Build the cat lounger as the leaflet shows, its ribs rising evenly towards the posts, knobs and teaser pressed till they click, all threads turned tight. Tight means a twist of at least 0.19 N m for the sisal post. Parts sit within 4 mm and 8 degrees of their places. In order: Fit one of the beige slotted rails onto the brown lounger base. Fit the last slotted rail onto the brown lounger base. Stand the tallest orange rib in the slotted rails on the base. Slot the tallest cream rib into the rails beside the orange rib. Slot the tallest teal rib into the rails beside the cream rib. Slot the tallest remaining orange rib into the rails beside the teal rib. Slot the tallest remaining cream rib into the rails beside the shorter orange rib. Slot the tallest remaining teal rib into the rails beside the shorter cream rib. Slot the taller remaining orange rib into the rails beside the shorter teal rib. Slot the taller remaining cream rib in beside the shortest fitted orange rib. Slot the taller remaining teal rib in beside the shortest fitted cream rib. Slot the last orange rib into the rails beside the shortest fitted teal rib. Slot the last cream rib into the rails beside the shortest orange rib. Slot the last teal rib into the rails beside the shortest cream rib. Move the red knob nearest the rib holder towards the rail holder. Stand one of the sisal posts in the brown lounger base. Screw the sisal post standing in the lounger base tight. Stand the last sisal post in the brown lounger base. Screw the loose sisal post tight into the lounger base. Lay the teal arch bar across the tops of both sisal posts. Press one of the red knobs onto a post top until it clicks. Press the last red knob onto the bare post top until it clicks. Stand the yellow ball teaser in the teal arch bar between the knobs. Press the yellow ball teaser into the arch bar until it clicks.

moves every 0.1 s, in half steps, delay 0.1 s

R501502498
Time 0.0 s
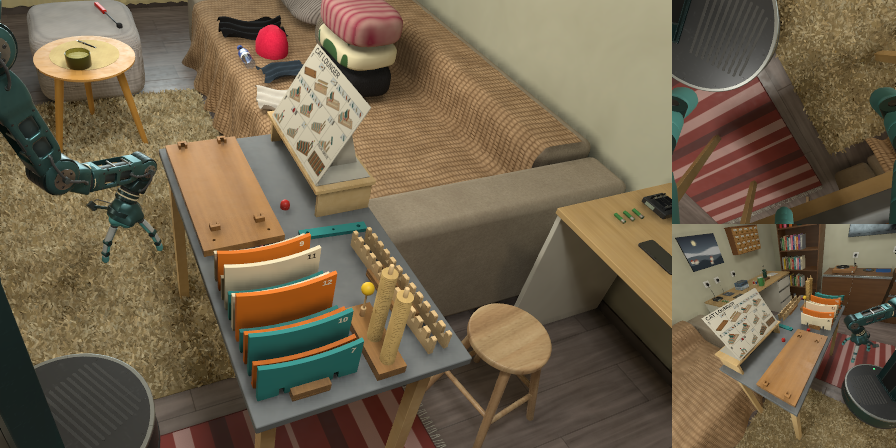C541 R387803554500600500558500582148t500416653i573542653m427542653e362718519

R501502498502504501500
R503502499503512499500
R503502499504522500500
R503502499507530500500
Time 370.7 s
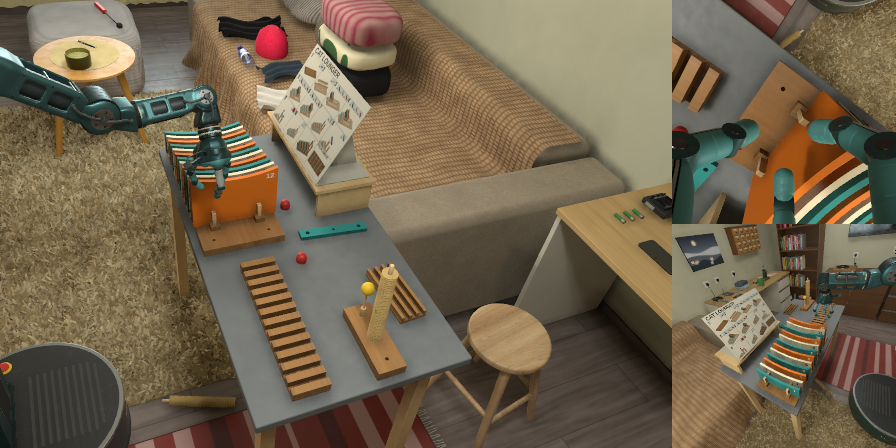C541 R444755566499600500444499583047t500468652i528516652m472516652e383692541

R502502497501390498500t500502500i498499500m502499500
R502502497501390498500t500504500i496498500m504498500
R502504497501394498500t500504500
R502504497501406498500t500504500i496498500m504498500
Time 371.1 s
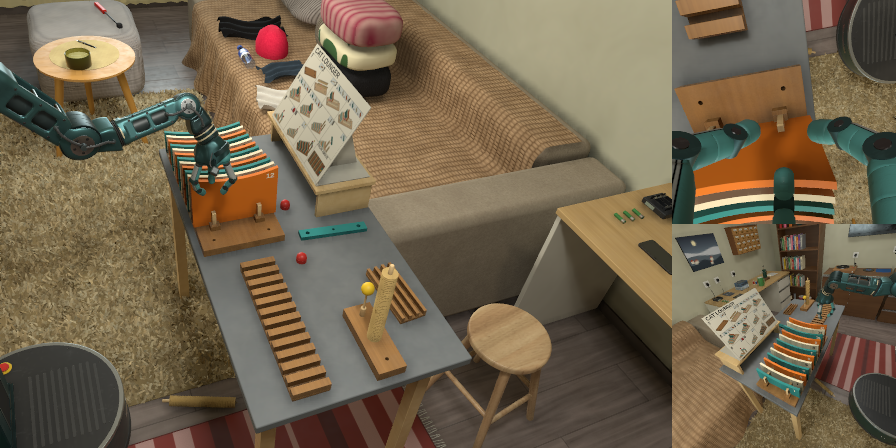C541 R444755566499600500402499519044t500470652i526515652m474515652e373703532

R504502498501430498500t500504500i496498500m504498500
R502502497502484501500t500504500i496498500m504498500
R501504498502540501500t500505498i493496497m507496497
R501504498499580502500t500501500i499499500m501499500
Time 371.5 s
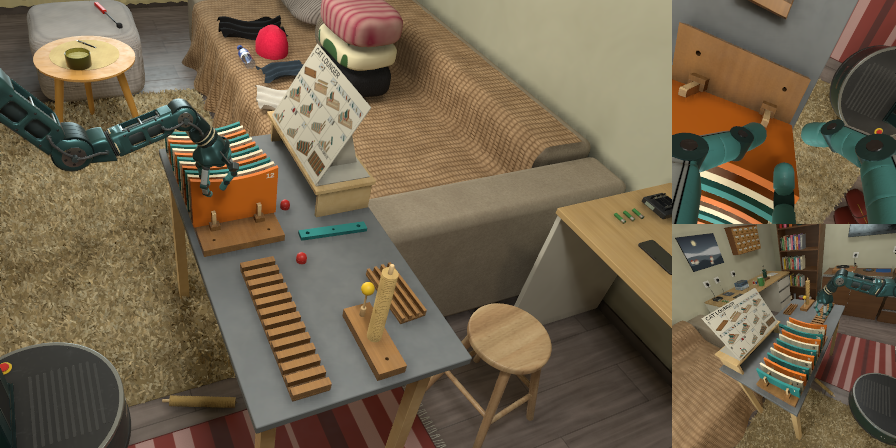C541 R444755566499600500403499474033t500475652i522512652m479512652e372706528

R502502501497600501500t500505499i494497498m506497498
R502502501498608499500t500510496i488493494m513493494
R503502499498610499500t500500501i499500500m501500500
R504502498499610502500t500495502i506504503m494504503
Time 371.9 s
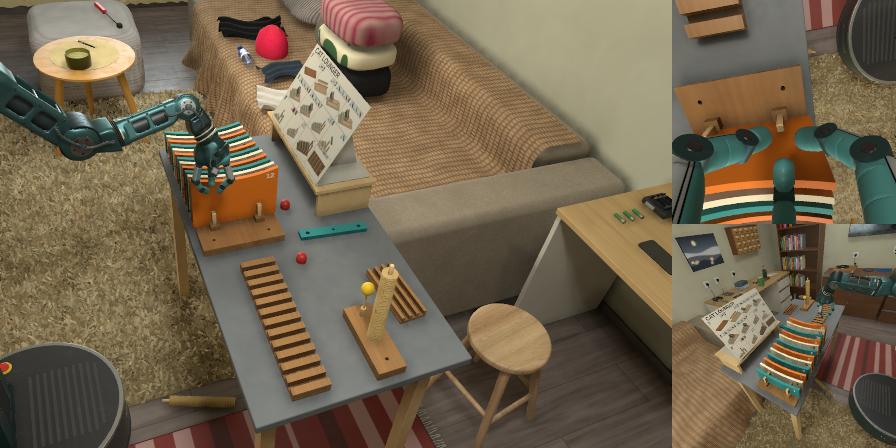C541 R444756566499600501407499538017t500482650i514508649m486508649e375702534

R503500499499608502500t500491503i511506505m489506505
R503502499497594501500t500490501i511507502m488507502
R503502499497570501500t500491501i509505501m491505501
R501502498500516500500t500494500
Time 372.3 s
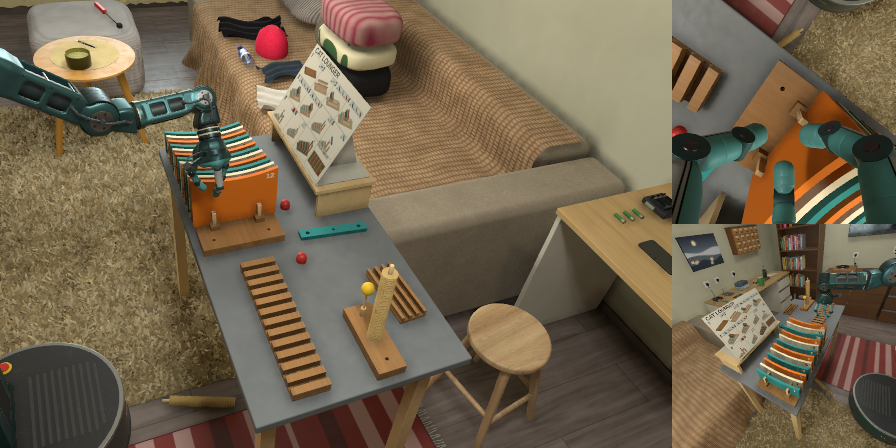C541 R444756566499600501457499590034t500474652i522513652m478512653e385689543

R501502498500462500500m497502500
R499504497500420500500
R501500498503400499500
R499502497503392499500
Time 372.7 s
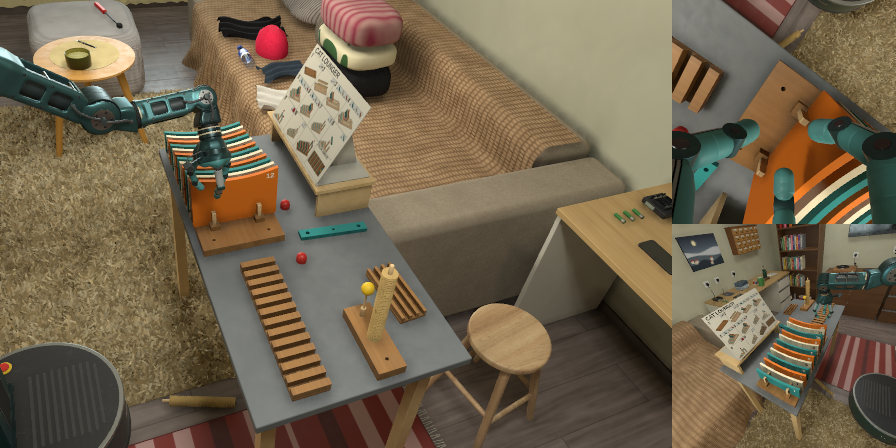C541 R444756566499600500444499583047t500468653i527516653m472516653e382692541

R502502497501390498500t500503500i497498500m503498500
R502504497501390498500t500505500i495497500m505497500
R502504497501392498500t500505500
R502504497501406498500t500505500i495497500m505497500
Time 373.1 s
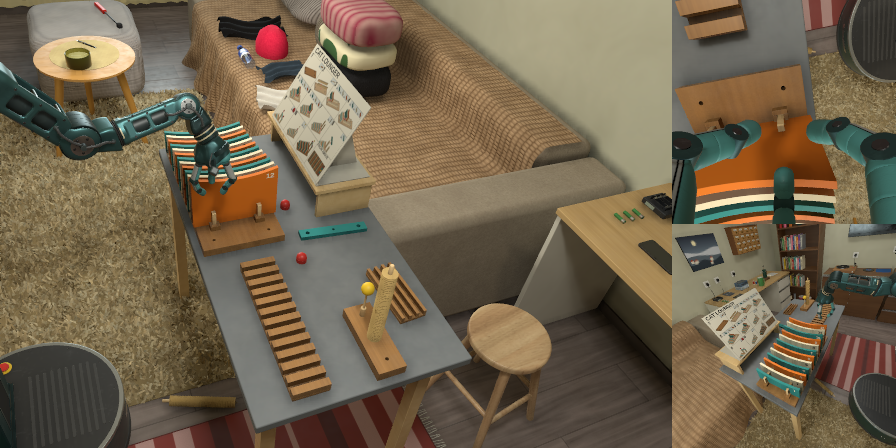C541 R444755566499600500402499520042t500471652i525515653m474515653e373703532

R504502498501428498500t500502500i496498499m503498499
R502502497500484500500t500510496i487493494m513493494
R502502497500540500500t500502499i497498499m503498499
R500504500501580503500t500507498i492495497m508495497
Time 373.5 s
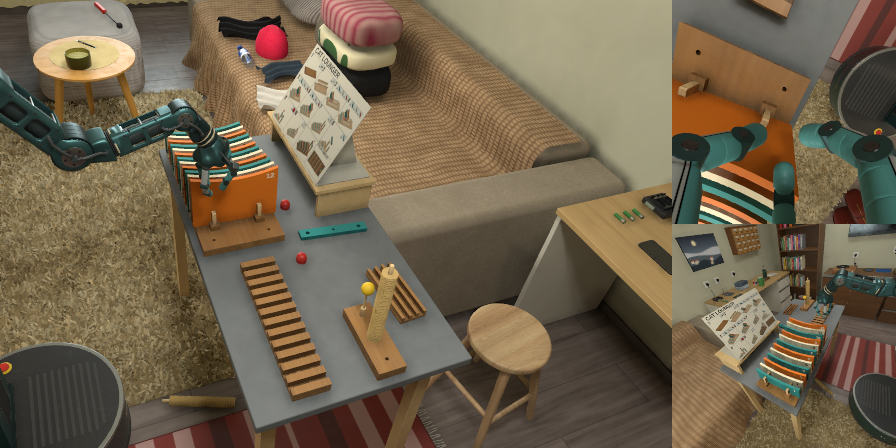C541 R444755566499600500403499474027t500477652i518510651m481511651e371706528

R502504501499600502500t500497502i505503503m495503503
R503502499497608501500
R503502499498610499500
R503502499498610499500
